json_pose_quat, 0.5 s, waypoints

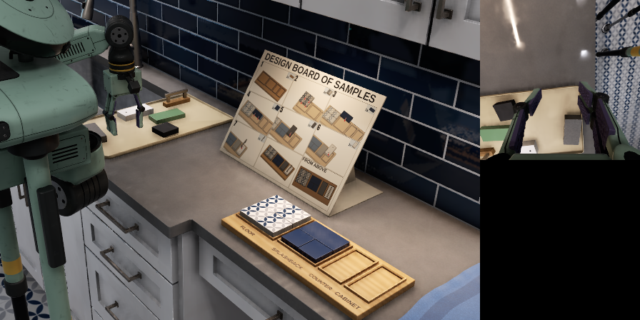R 461 183 1014, 0 0 -100, -99 12 0, 64. Base. Camera -258 -1144 1681, 57 68 -46, 77 -63 3
{"arm": {"position": [0.461, 0.183, 1.014], "rotation": [0.000, -0.662, 0.750, -0.002], "gripper": 0.064}, "base": [0.000, 0.000, 0.000]}

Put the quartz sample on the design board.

{"arm": {"position": [0.442, 0.348, 0.992], "rotation": [0.002, -0.651, 0.759, 0.003]}}
